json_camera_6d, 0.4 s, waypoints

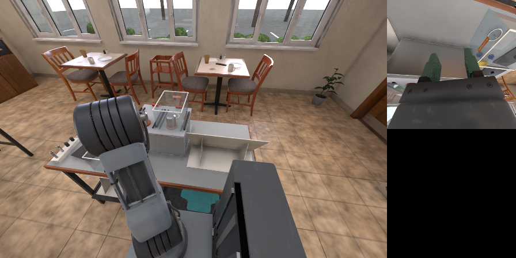R -270 104 732, -4 62 79, -96 18 -19, 50. Base. Head -83 43. Camera 1529, 0 -73 -68
{"arm": {"position": [-0.270, 0.104, 0.732], "rotation": [0.261, 0.766, -0.588, -0.965, 0.181, -0.192], "gripper": 0.050}, "base": [0.000, 0.000, 0.000], "head": [-1.451, 0.750]}

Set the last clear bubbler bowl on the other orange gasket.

{"arm": {"position": [-0.271, 0.104, 0.732], "rotation": [0.264, 0.765, -0.588, -0.964, 0.183, -0.194], "gripper": 0.050}, "base": [0.125, -0.001, -0.022], "head": [-1.451, 0.750]}
